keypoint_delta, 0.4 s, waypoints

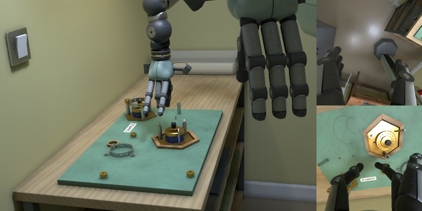R -7 429 1281, 1 100 -1, -35 -1 -94, 27, tips 0 -23 145, 23 98 134, 0 21 147, -23 101 131. L 119 158 524, 0 100 0, -9 0 100, 126, tips 0 76 145, 23 -74 147, 0 -74 147, -23 -74 147. Base. Camera 540, -2 32 95, 100 6 0

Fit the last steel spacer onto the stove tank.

R548509650511498503487500506t500500500i500505495m500500500r500502498 L500500501500499500500499500 B500500500
